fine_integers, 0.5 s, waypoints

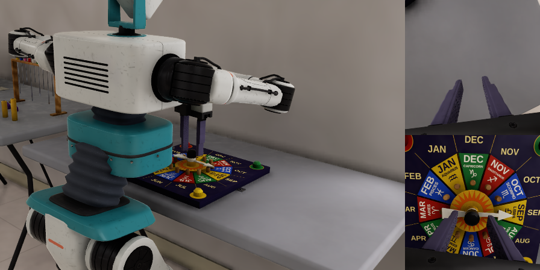R 352 -1 85, 0 -1 -100, -12 -99 1, 60. L 377 428 113, 0 0 -100, -92 39 1, 40. Base. Camera -773 -906 573, 76 58 -29, 62 -79 4
35220,-149,8494,31281,-1950,5,5970,37684,42850,11325,17315,-26181,-73,3987,0,0,0

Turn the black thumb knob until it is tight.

34996,-7956,11494,31335,1476,-53,5970,37770,42794,11246,17420,-26053,41,3987,-10,3,-1
